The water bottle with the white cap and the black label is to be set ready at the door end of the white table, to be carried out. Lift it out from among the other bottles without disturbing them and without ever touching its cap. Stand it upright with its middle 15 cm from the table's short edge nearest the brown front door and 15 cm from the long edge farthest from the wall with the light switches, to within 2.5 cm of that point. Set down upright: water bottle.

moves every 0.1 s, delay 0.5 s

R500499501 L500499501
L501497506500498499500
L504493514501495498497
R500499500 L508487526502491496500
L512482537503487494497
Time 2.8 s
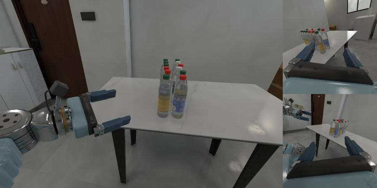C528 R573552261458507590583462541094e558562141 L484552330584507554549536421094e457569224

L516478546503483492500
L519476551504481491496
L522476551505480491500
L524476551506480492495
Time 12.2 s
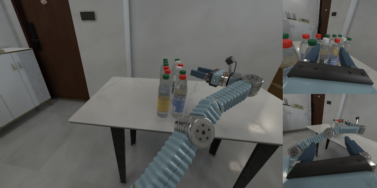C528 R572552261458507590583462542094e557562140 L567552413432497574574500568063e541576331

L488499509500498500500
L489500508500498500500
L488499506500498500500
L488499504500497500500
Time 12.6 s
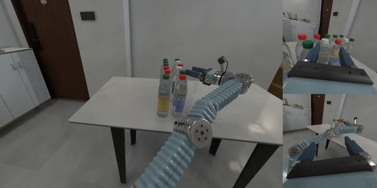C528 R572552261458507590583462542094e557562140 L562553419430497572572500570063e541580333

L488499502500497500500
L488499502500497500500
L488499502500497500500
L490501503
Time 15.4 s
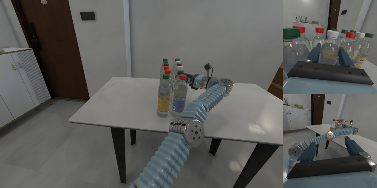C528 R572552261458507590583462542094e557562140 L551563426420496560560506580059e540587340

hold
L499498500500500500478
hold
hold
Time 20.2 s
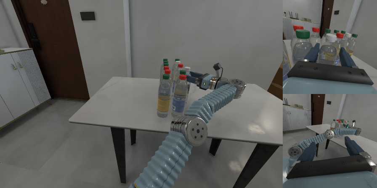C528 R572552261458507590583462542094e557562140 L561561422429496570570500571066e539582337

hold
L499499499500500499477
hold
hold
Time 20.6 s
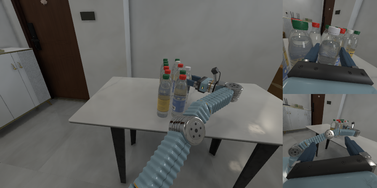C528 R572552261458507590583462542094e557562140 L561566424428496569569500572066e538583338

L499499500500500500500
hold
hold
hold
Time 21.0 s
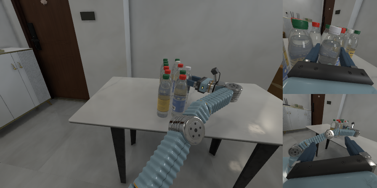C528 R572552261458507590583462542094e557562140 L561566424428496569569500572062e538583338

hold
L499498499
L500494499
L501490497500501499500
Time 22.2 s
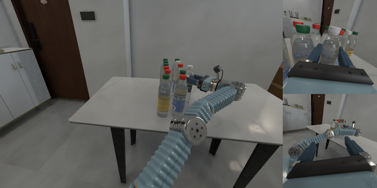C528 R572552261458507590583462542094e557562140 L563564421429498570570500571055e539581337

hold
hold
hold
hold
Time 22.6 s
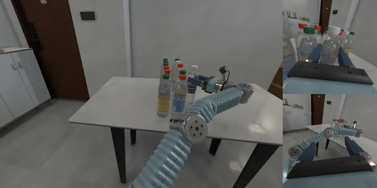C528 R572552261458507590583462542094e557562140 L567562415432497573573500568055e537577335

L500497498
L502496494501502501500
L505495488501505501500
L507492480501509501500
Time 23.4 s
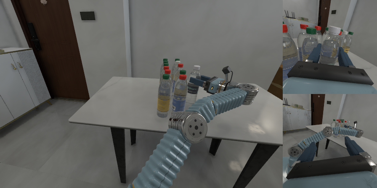C528 R572552261458507590583462542094e557562140 L568562412434496575575500566055e536575334

L485485447500518500500
L478488447500516500500
L473491451500513500500
L467495459500509500500
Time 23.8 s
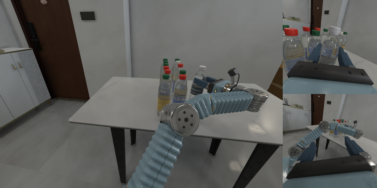C528 R572552261458507590583462542094e557562140 L571559402447495585585500553055e527565331

L461497465500506500500
L454499474500504500500
L450500482
L445502491500501500500
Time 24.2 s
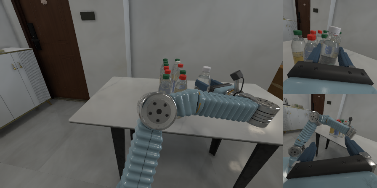C528 R572552261458507590583462542094e557562140 L565555382468495595595500532055e507551323

L441503497500501500500
L439504503
L440504508500501500500
L443504513
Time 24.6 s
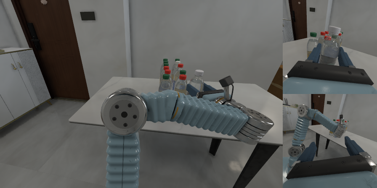C528 R572552261458507590583462542094e557562140 L551555370476495597597500524055e488544313

L444504516
L444503519
L443503522
L443502524500500500500
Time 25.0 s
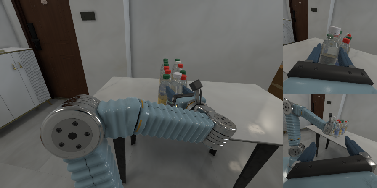C528 R572552261458507590583462542094e558562140 L529557369478495597598500522055e468542298

L443501526
L443499528
L444498529500500500500
L445497529
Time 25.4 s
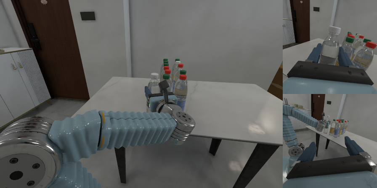C528 R573552261458507590583462542094e558562140 L508559376479495598598500521055e452546284

L444497530
L445496530
L445496531
L449495529
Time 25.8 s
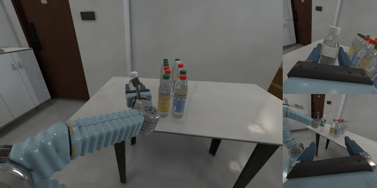C528 R573552261458507590583462542094e558562140 L487561386479496598598500521055e443551274

L454496526
L462496522
L469498518
L478503513
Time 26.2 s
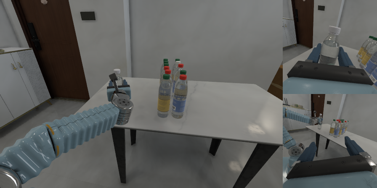C528 R573552261458507590583462542094e558562140 L466561398479496598598500521055e438555272

L486507509
L492509505
L497508502
L499505500
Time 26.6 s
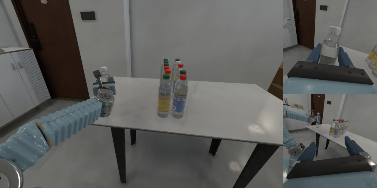C528 R573552261458507590583462542094e558562140 L450561407479496598598500521055e435557274

hold
hold
hold
L500498500
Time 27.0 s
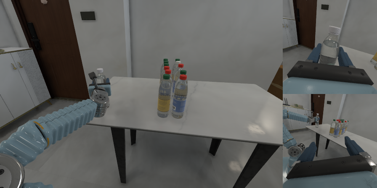C528 R573552261458507590583462542094e558562140 L444565410479496598598500521055e432559277

hold
hold
hold
L500499499500500500523
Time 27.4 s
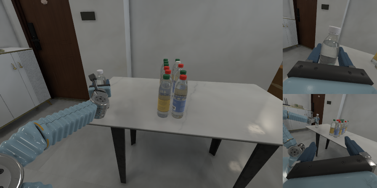C528 R573552261458507590583462542094e558562140 L444566411479496598598500521055e431560278

hold
hold
hold
hold
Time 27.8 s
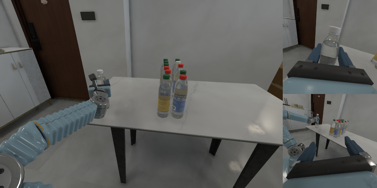C528 R573552261458507590583462542094e558562140 L444566411479496598598500521055e431560278

hold
L501498497500500500516
L502497490
L504495480
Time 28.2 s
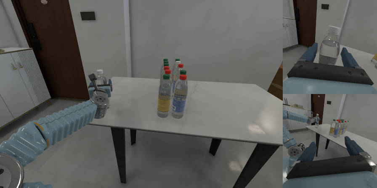C528 R573552261458507590583462542094e558562140 L444566411479496598598500521078e431560278

L507492470
L508488462
L509485457
L509484457
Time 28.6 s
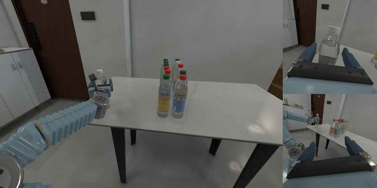C528 R573552261458507590583462542094e558562140 L444566410479496598598500521092e431560278

L509484460
L508486467
L506489476
L504493485
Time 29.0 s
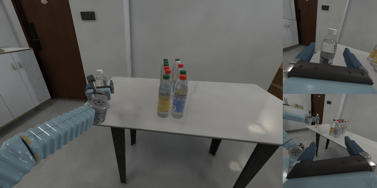C528 R573552261458507590583462542094e558562140 L447563398479496598598500521094e432561268

L502496493
hold
hold
hold
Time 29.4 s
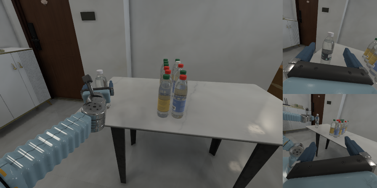C528 R573552261458507590583462542094e558562140 L450558384479496598598500521094e437562252

hold
hold
L500500501
hold
hold
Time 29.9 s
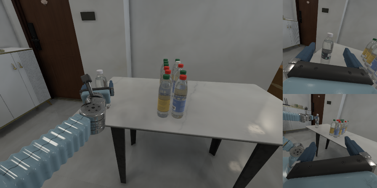C528 R573552261458507590583462542094e558562140 L451557381479496598598500521094e440562248

hold
hold
hold
hold
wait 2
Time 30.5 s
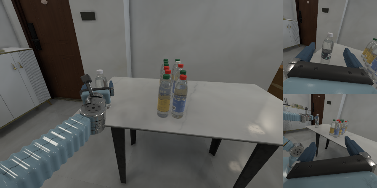C528 R573552261458507590583462542094e558562140 L451557382479496598598500521094e439562248

hold
hold
hold
hold
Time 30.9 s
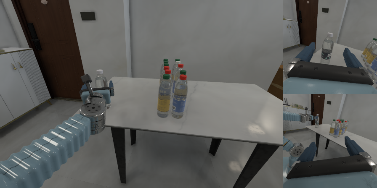C528 R573552261458507590583462542094e558562140 L451557382479496598598500521094e439562248

hold
hold
hold
hold
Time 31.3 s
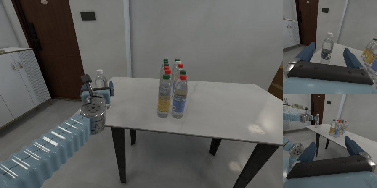C528 R573552261458507590583462542094e558562140 L451557382479496598598500521094e439562248

done
